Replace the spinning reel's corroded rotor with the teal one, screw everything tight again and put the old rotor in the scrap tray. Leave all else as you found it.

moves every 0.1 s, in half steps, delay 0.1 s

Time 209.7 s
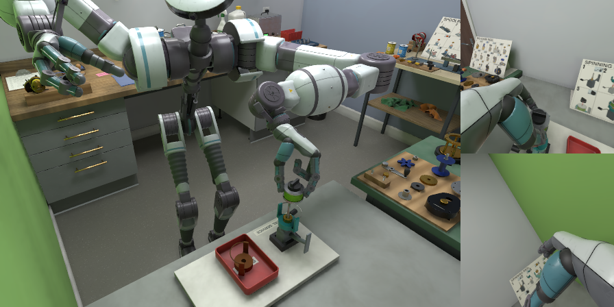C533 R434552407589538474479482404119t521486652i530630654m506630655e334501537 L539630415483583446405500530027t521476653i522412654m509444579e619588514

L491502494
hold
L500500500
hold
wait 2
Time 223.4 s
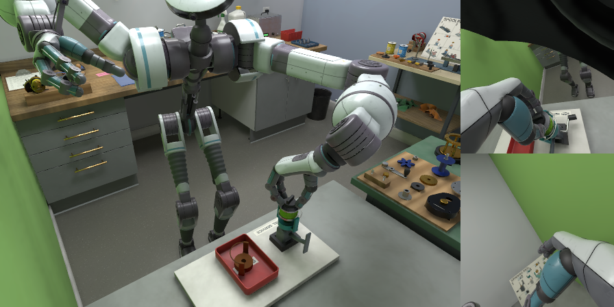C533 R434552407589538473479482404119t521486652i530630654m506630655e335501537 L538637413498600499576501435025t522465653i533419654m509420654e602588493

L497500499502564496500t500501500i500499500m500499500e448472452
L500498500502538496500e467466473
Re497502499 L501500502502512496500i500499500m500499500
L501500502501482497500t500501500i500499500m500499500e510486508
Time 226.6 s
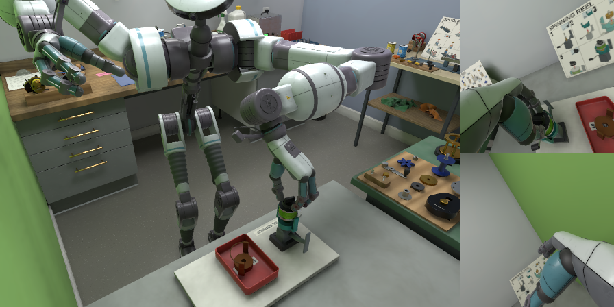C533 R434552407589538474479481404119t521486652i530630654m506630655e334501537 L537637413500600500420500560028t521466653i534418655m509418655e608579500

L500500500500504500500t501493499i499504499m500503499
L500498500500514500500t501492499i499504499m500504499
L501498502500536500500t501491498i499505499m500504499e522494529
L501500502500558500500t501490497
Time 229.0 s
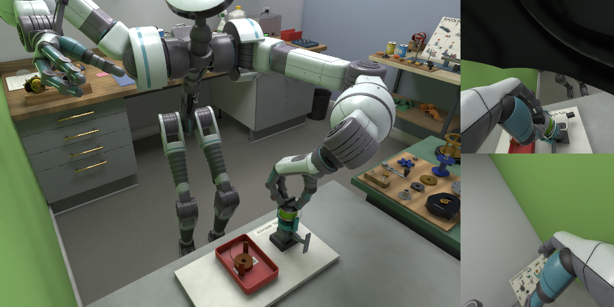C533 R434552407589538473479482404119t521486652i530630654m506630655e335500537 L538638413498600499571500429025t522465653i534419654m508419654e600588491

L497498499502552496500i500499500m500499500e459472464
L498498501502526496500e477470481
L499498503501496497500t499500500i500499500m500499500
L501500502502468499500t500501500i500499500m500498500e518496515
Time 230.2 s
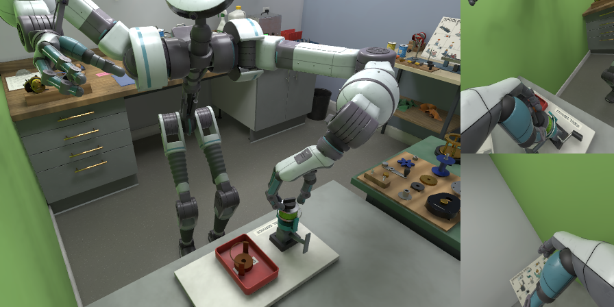C533 R434552407589538474479482404119t521486652i530630654m506630655e334501537 L538638413501600502594499533037t522471653i534413655m508413654e619580515

L499498503497424502500e527460552
L498498501497430502500
L498498501497436502500e512454530
Re503498501 L498500501498438501500
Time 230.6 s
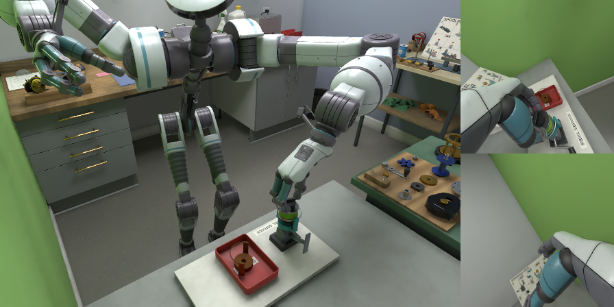C533 R434552407589538474479482404119t521486652i530630654m506630655e334500537 L538637414500600501565499576038t521471653i534413655m509413654e623571523

L498500501497438499500
L497502502499436498500e503508501
Re503494501 L497496499499432498500e501542490
L500502500499430498500e496558479
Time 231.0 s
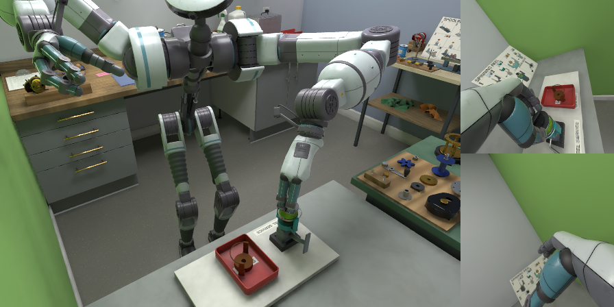C533 R434552407589538474479481404119t521486652i530630654m506630655e335500537 L538637414499600501522499597038t521471653i534413655m509413654e623572523

L499502498499422498500
L497498499499416498500
L495496499501408497500e455484429
L495500499501400497500
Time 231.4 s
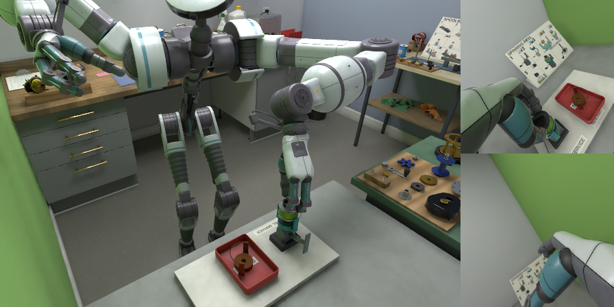C533 R434552407589538474479481404119t521486652i530630654m506630655e335500537 L538637414498600501462499592038t521471653i534413655m509413654e618575513

L496500498500410496500t500496500i500504500m500504500
L497502499501432495500i500505500m500505500e449492435
L500500500502460496500t500496500
L498498501502484496500t500496500i500505500m500499500
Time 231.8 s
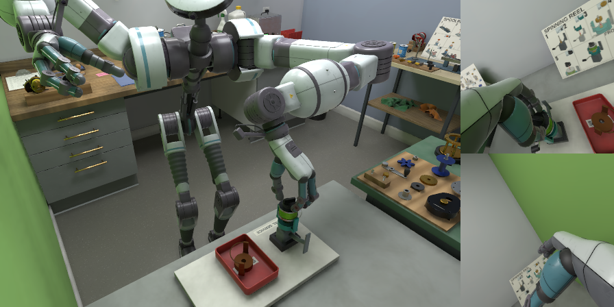C533 R434552407589538474479482404119t521486652i530630654m506630655e335500537 L537637413498600500421499562030t522468653i534417655m509417655e609574501

Li500505500
L500500500t500497500i500499500
Lt500499500i500501500m500502500
Lt500493499i499504499m499505499
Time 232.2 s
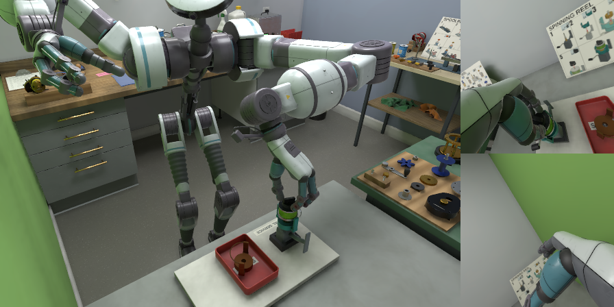C533 R434552407589538474479481404119t521486652i530630654m506630655e335500537 L537637413500600500420500560029t522466653i534417655m509415654e608574500

Lt501488497i499509498m499508498
L500500500500502500500t501485496i499510497m499507497
L500500500500504500500t501490497i499508498m500505498
L501500502500518500500m500505499
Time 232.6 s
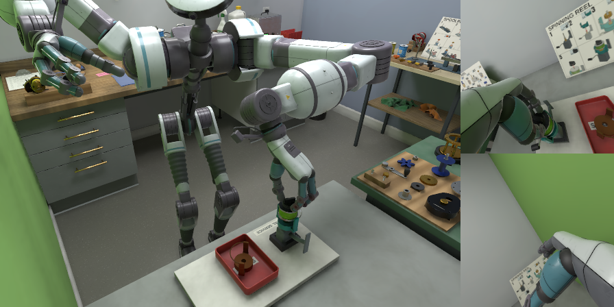C533 R434552407589538474479482404119t521486652i530630654m506630655e335500537 L537637413500600500421500562024t522464653i534419655m509419654e608574500

L501500502500540500500
L501500502498564501500t501489498i499508498e542504554
L502500503499586503500t501487497i499509498m500505498
L502500503499598503500t501484496i499510497m500506497e558510584
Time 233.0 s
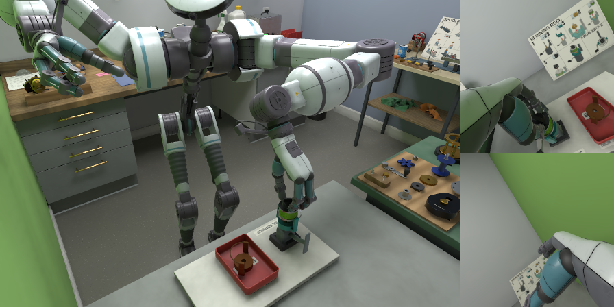C533 R434552407589538474479482404119t521486652i530630654m506630655e335501537 L537637414500600501455499589025t522465653i534420655m509419654e616575510

L503502501499592503500m500506498e548502574
L503502501498584504500e534496559
L502500499498578504500
L504500500499572503500
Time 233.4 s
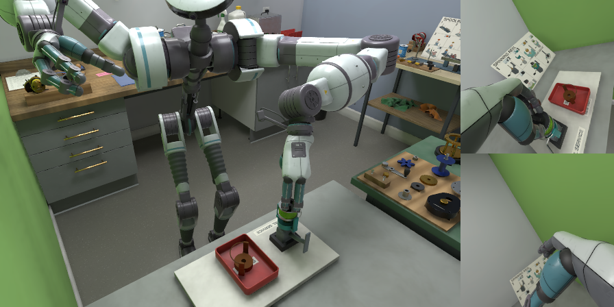C533 R434552407589538474479481404119t521486652i530630654m506630655e335501537 L537637414501600500518499598024t521464653i535420654m509419654e623575522

L504500500499568503500e512514520
L502500499500568504500
L502502499500568504500e499524494
L502502499499568503500e492516484
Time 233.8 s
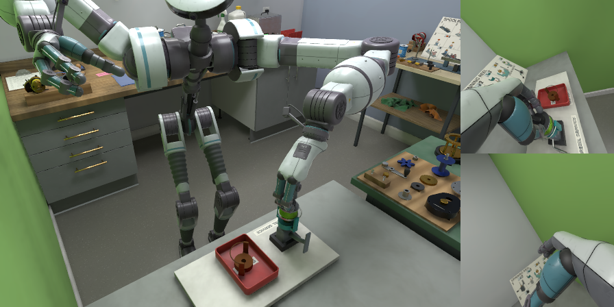C533 R434552407589538474479481404119t521486652i530630654m506630655e335501537 L538637414500600500564500577024t521464653i535420654m509419654e624578524

L501500497501568502500
L499500498501572502500
L499502498501580502500e472538449
L499502498501586502500
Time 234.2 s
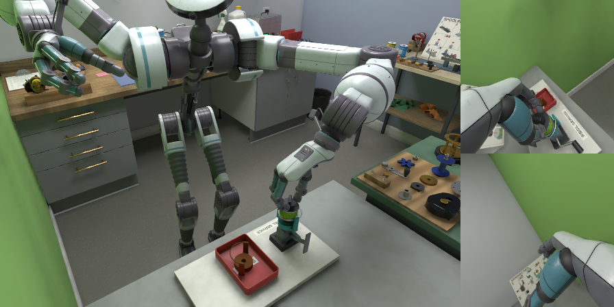C533 R434552407589538474479482404119t521486652i530630654m506630655e335500537 L538637413500600499594500533024t521464653i535421654m509419654e620584516

L499500498503598501500e445524417
L499502498502610499500
L498502497502616499500e418504400
L496500498503614498500t503487497i498508498m500505498
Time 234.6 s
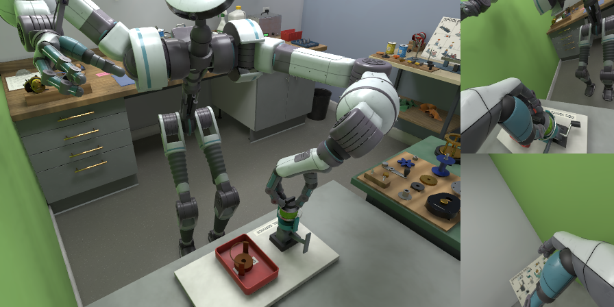C533 R434552407589538473479481404119t521486652i530630654m506630655e335501537 L538637413499600498590500457024t521464653i535421654m509419654e607589499

L496500498503598498500t501494499i499503499m500502499e423488423
L496500498503574498500t499500500i500499500m500499500e441478445
L498498501502546496500t499500500e464470468
L498500501501520497500t499501500m500499500e483474484
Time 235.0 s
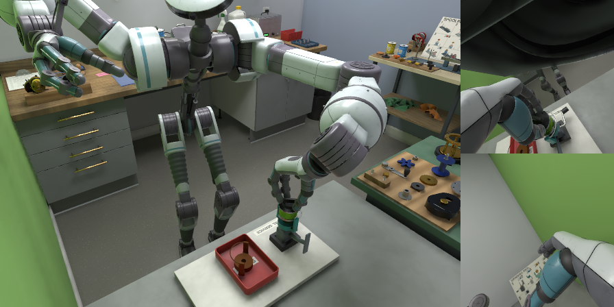C533 R434552407589538474479482404119t521486652i530630654m506630655e335501537 L538637413499600500554500416027t521466653i534419655m509418654e596585487

L500500500501490497500i500499500m500499500
L501500502502462499500t500502500i500498500m500497500e522496521
Re498494497 L503500501502434499500t500505500i500494500m500495500
L503500501500410500500t501506500m500496500
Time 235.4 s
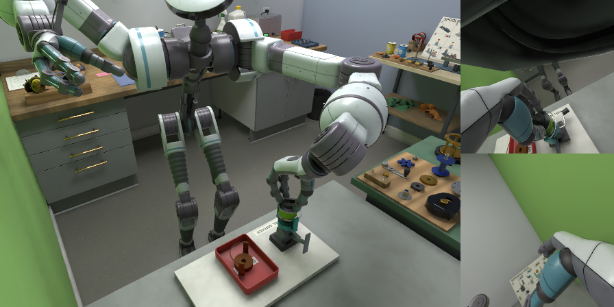C533 R434551407589538473479481404119t521486652i530630654m506630655e334500537 L538637413500600500573500432032t520468653i534417655m509415654e600583491

L502502503500398500500t501503500i499496500
L502496503499394503500
L502498503498396504500e573494593
L502498503497398502500
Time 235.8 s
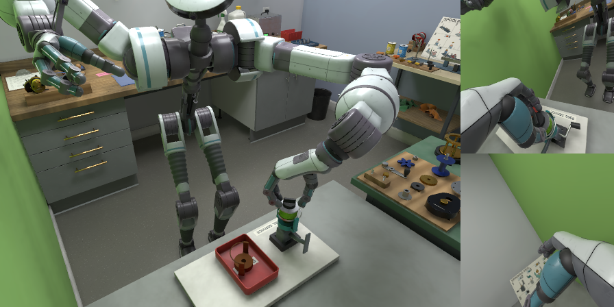C533 R434552407589538474479481404119t521486652i530630654m506630655e334501537 L538638413501600501600499501038t521471653i534413655m509413654e615584508

L499496503497408502500e550470578
L497498502498418504500
L498500501498426504500e526460550
Re503496501 L498500501497432502500
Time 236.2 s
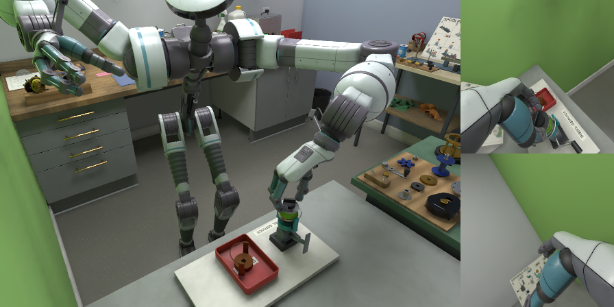C533 R434552407589538474479482404119t521486652i530630654m506630655e334502537 L538638413500600502580499560038t521471653i533413655m509413654e622576520

L498498501497436499500
L499496503497438499500
L499500503498436501500e501482509
Re501500502 L498500501498434501500e502520499
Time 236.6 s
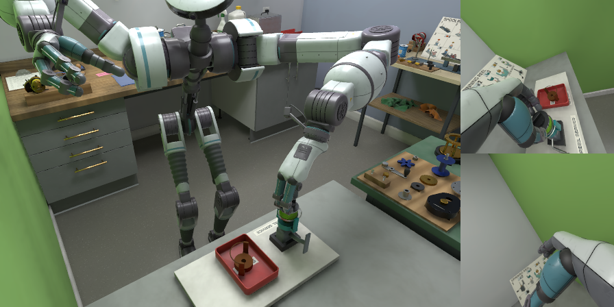C533 R434552407589538474479481404119t521486652i530630654m506630655e334502537 L538637414499600501543500590038t521471653i533413655m509413654e623568524

Re500494500 L498502501499434498500e502554487
L501498497498430497500e494554475
Re502498499 L499504498499420498500
L496498498499414498500
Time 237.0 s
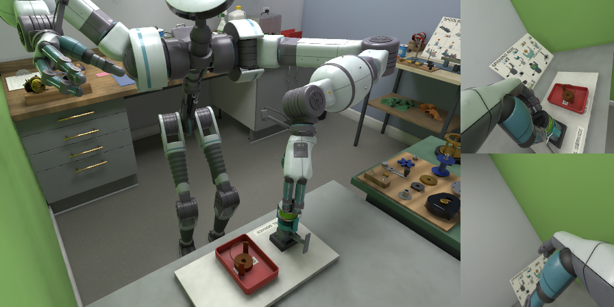C533 R434552407589538474479482404119t521486652i530630654m506630655e334502537 L538638414498600501491499600038t521471653i533413655m509413654e622577519

L495496499501406497500
L496502500502400496500t500498500i500502500m500501500e439496411
L496500498501414495500t500494500i500505500m500504500
L497500499501438495500i500505500m500505500e452492440
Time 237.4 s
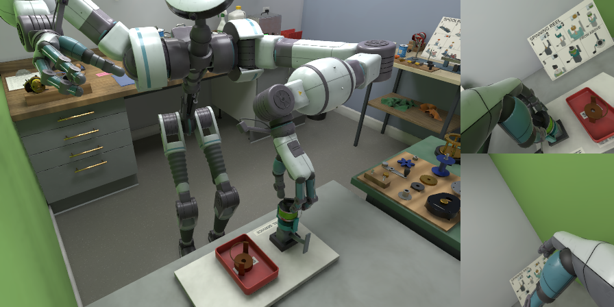C533 R434552407589538474479482404119t521486652i530630654m506630655e335501537 L537637414498600500431499572035t521470653i533414655m509414654e611576504

L500500500502464496500t500495500i500505500m500505500
Lt500496500i500500499m500505500
L501500502501498497500t500499500i500501500m500501500
L500500500t501493498i500504499m500503499
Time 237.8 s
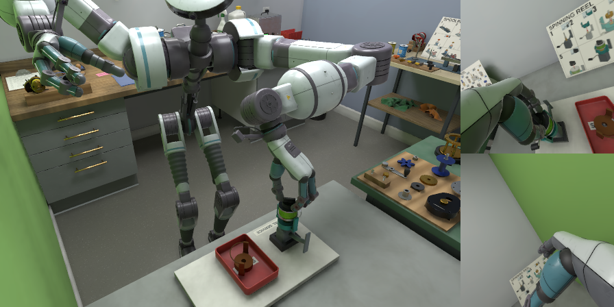C533 R434552407589538474479481404119t521486652i530630654m506630655e335501537 L537637414499600500420499560028t521466654i534417654m509418655e608575500

Lt501487496i499508498m499506497
Lt501487496i499507498
L500500500500504500500t501487497i499508499m499507498
L501500502500516500500i499507499m500507498
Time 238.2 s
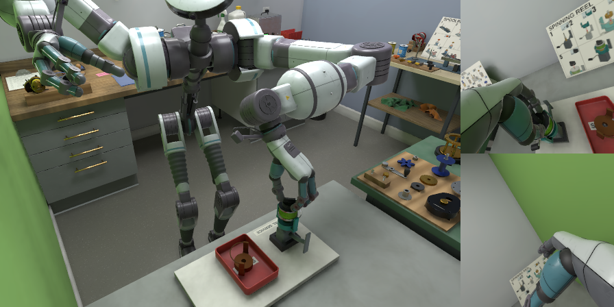C533 R434552407589538474479482404119t521486652i530630654m506630655e335501537 L537638413500600500421500561026t522464653i534419654m508418654e608575500

L501500502500536500500
L503500501500558500500t501486497i499508498e539502549
L503500501499582503500t501485496m500507497e554500573
L502502503499596503500
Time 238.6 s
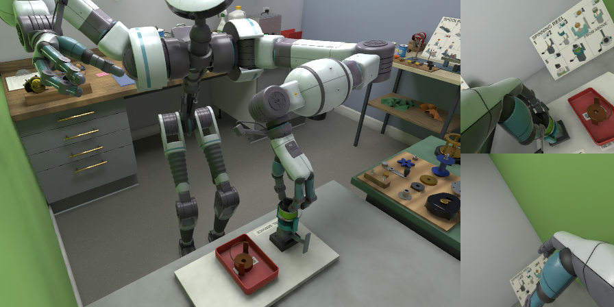C533 R434552407589538474479482404119t521486652i530630654m506630655e334501537 L537637413500600501452499588025t522464653i534419655m509418654e615575509

L502500503499594503500t500485496e548508574
Re501504502 L503502501498586504500e536498563
L503502498498580504500
Re498504501 L503500501499574503500e516486535
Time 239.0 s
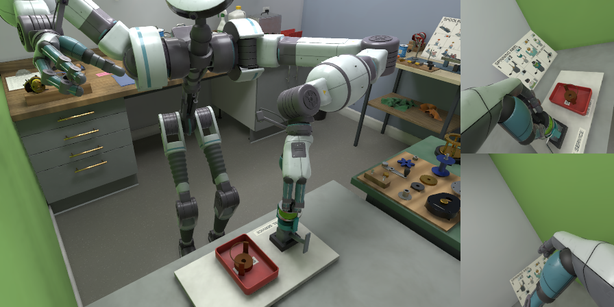C533 R434552407589538474479482404119t521486652i530630654m506630655e334501537 L537637414501600501515499599025t522464653i534419655m509418654e623575522

Re500498500 L502500499499568503500e505466520
L502500499499564503500
L502500499500564504500e502514499
L502502499500564504500
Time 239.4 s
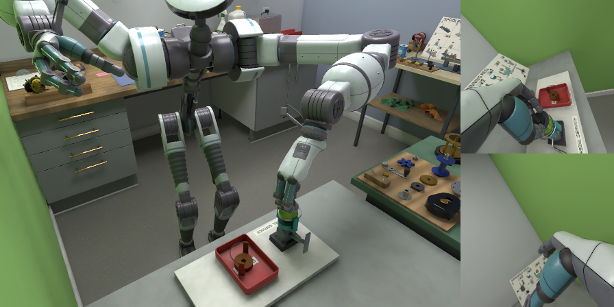C533 R434552407589538474479482404119t521486652i530630654m506630655e334501537 L538637414501600500560500580025t522464653i534419655m509418654e624573524

L501500497499564503500
L501502497501566502500
L501502497501574502500e477540455
L499500498501582502500
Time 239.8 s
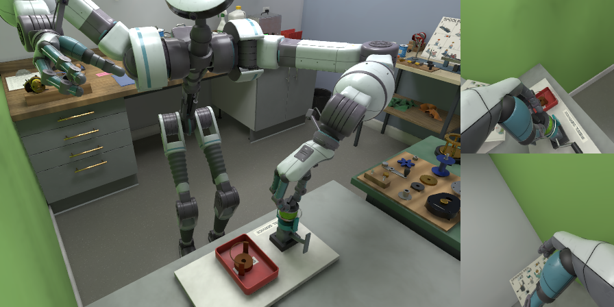C533 R434552407589538473479481404119t521486652i530630654m506630655e335501537 L538637413500600499591500540025t521464653i534419655m509418654e621581518

L499500498502590499500e455530429
L499502498502604499500e438520414
L498502497503614501500
L496502498502616499500e414504398
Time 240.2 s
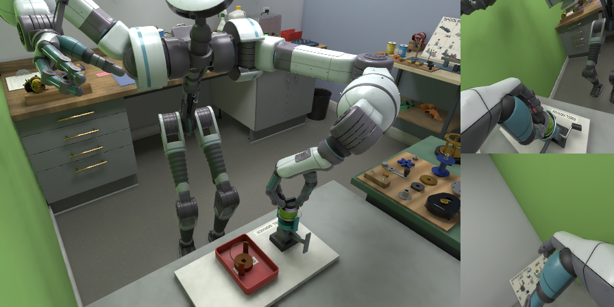C533 R434552407589538473479481404119t521486652i530630654m506630655e335500537 L539638413499600499595501467025t521464653i534419655m509418654e609587501

L496500498502608499500t500491498i499505499m500505499
L496500498502586496500t500499500i500501500m500501500e433488436
L497500499502558496500t500501500i500499500m500499500
L498500501502532496500e472482477
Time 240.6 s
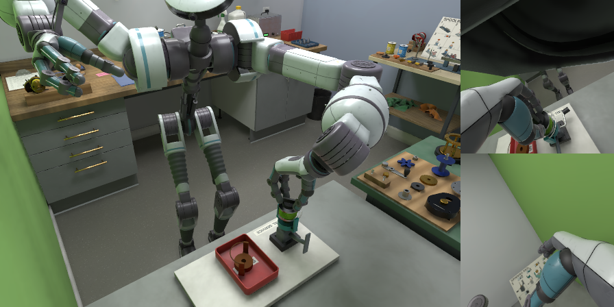C533 R434552407589538474479481404119t521486652i530630654m506630655e334501537 L538637413498600499557500418028t522466653i534418655m509417655e596586488

L500502500501506497500t500500499i500499500m500499500e490472492
L500500500501478497500t500500499i500498500m500498500e511474510
L501500502502448499500t500503500i500496500m500496500
L501500502500420500500t500504500i500495500m500496500
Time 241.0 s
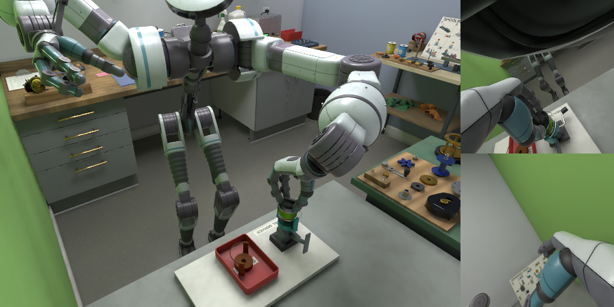C533 R434552407589538474479482404119t521486652i530630654m506630655e334501537 L538638413500600500567500426031t521467653i534416655m509415654e598582489

L504498502500402500500t500504501i500497500m500498500
L505498504499394503500t500502500i500498500e579504588
L502498503499396503500
L500498504499400503500e566482589
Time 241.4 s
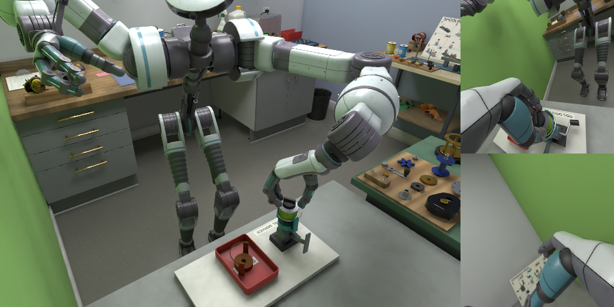C533 R434552407589538474479481404119t521486652i530630654m506630655e334501537 L538638413501600501600499492038t521471653i534412655m509413654e613582505

L499500503498404504500
L499498503497414502500e542468568
L499498503497422502500
L498498501497428502500e522452543
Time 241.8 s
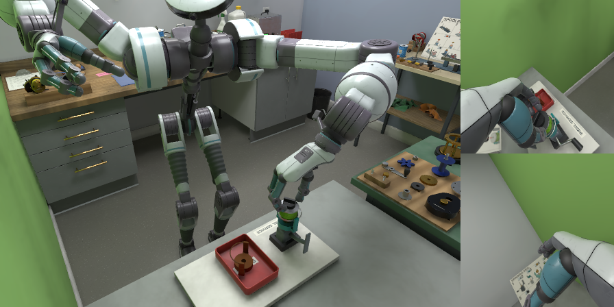C533 R434552407589538474479482404119t521486652i530630654m506630655e334502537 L538638414501600501584499554038t521471653i534412655m509413654e621575519

L498498501497434502500
L498498501498438501500
L498502501498440501500e498456513
L498498501497438499500i500501500e498480504
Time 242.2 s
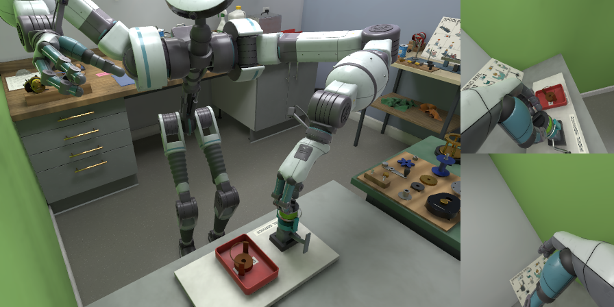C533 R434552407589538474479482404119t521486652i530630654m506630655e334501537 L538638414499600501550500586038t521471653i534412655m509413654e622565524

L498498501499436498500e502522496
L500500500499434498500e503552486
L499502498499428498500e494572471
L499500498499416498500e477552451
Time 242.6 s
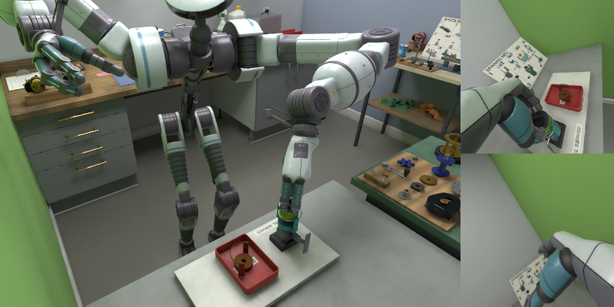C533 R434552407589538474479481404119t521486652i530630654m506630655e334501537 L538638414499600501503499600037t521471653i534413655m509413654e622574521

Re500502500 L497500499501404497500
L495498499501398497500
L495500499500404496500t500499501i500504500m500503500e438492414
L496498498500424496500t500497500i500506499m500504500
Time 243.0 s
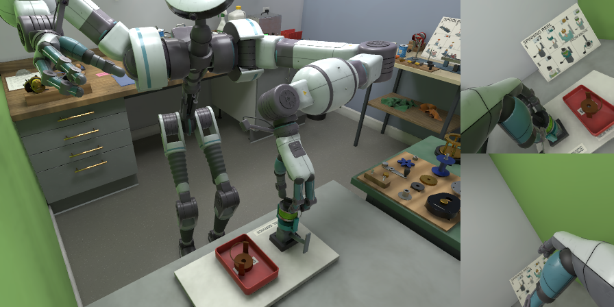C533 R434552407589538474479482404119t521486652i530630654m506630655e335501537 L537638414498600500437498578036t521471653i534414655m509414654e613576507

L499498498501448495500t500496500i499506499m500505500
L500500500502474496500t500495500i499501500m500505500
L500498500501492497500m500505500
Lt500496500m501500500
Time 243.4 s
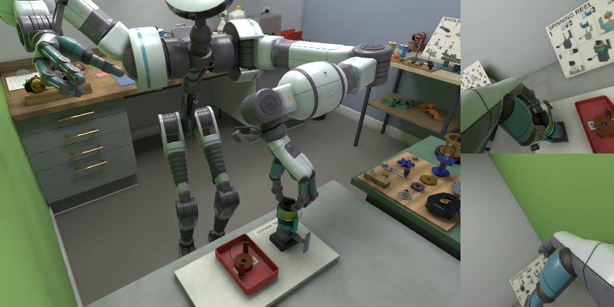C533 R434552407589538474479482404119t521486652i530630654m506630655e335501537 L537638413499600500420499560028t522467653i533418655m509418655e608576500

Lt500497499i500502499m500502499
Lt501491498i500506499m500505498
L500500500500502500500t501486496i499509498m499509497
L500500500500506500500i499507498
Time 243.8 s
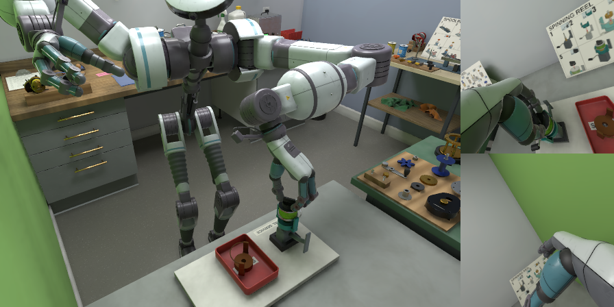C533 R434552407589538474479482404119t521486652i530630654m506630655e335501537 L537638413500600500421500561025t522465653i534419654m509419655e608576500

L500500500500522500500t500490498i499505499m499507498e517494520
L500500500500544500500
L501500502500570500500t500489498i500506499e544502557
L502500503499590503500t500487496i500507498m500508497e558504579
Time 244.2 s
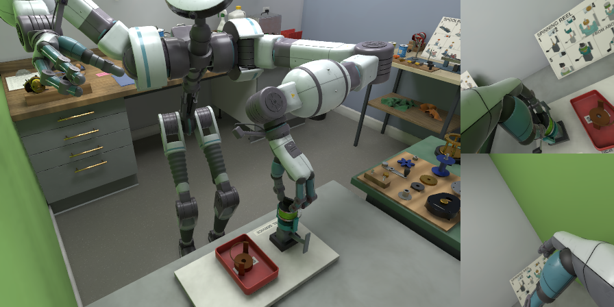C533 R434552407589538474479482404119t521486652i530630654m506630655e335501537 L537638413501600501443500582025t522465653i533419655m508420655e613576507

L504500502499596503500t501485496i499508498
L504500502498590504500e543504570
L503500501498584504500t500485496e533498557
L503500501499578503500e524496544
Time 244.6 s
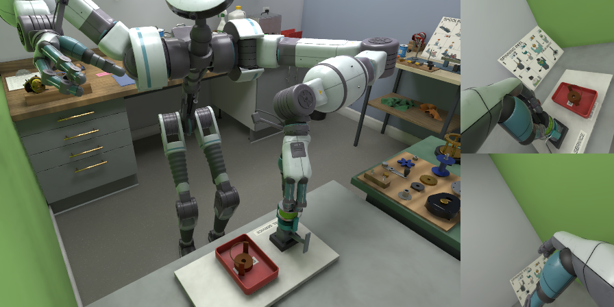C533 R434552407589538474479482404119t521486652i530630654m506630655e334501537 L538638414501600501507499600024t522464653i533420654m509420655e622576521

L502500499499572503500e511474526
Re504490500 L502500499500566504500e505470516
Re500500500 L502500499500564504500
L502500499499564503500
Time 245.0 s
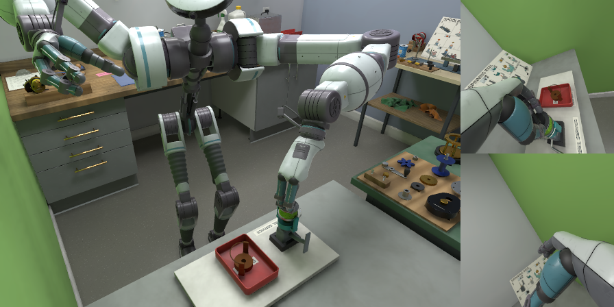C533 R434552407589538474479482404119t521486652i530630654m506630655e335500537 L538638414501600500554499584024t522464653i533420654m509420655e623572524

L502500499499564503500
L502500499501566502500e491534477
L502500499501570502500
L501502497501576502500
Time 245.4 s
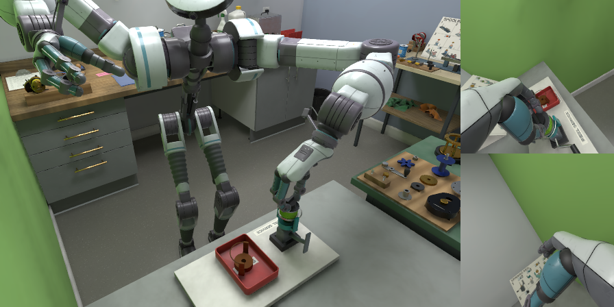C533 R434552407589538473479481404119t521486652i530630654m506630655e335500537 L538637414500600499588500548024t522464653i533420654m509420655e622580519

L499502498501584502500e462536434
L499500498502596499500
L498500497502608499500e431518406
L498500497502614499500
